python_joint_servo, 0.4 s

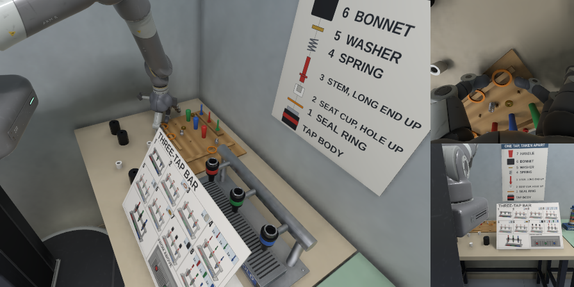R joints -19 64 24 93 -52 38 -7, 513 342 19, 0 0 -100, 42 91 0, 47, tips 0 -36 158, 30 124 157, 0 34 160, -30 124 157. Torso joints 886. Camera 473 -584 703, 22 73 -65, 97 -24 6
arm.servo_j([-0.331, 1.112, 0.418, 1.624, -0.911, 0.663, -0.128])
arm.gripper.move(0.047)
arm.move_thumb(0.000, -0.036, 0.158)
arm.move_index(0.030, 0.124, 0.157)
arm.move_middle(0.000, 0.034, 0.160)
arm.move_ring(-0.030, 0.124, 0.157)
torso.move(0.886)

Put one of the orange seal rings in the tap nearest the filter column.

arm.gripper.move(0.031)
arm.move_thumb(0.000, -0.027, 0.158)
arm.move_index(0.030, 0.125, 0.157)
arm.move_middle(0.000, 0.025, 0.160)
arm.move_ring(-0.030, 0.125, 0.157)
